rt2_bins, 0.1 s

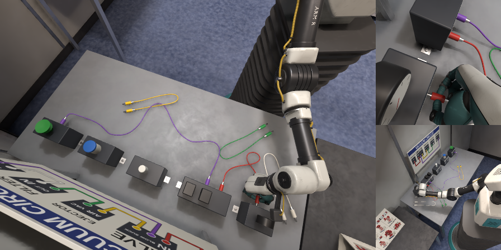R 612 -283 29, 46 30 -84, -42 -76 -50, 3, tips 17 33 106, 18 56 108, 7 46 62, -10 43 55, -22 42 50. Base. Camera 567 -541 718, -35 2 -94, 3 100 0

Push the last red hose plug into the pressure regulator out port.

0 128 128 128 128 128 128 255 128 129 127 128 127 127 128 128 128 128 128 128 128 128 128 128 128 128
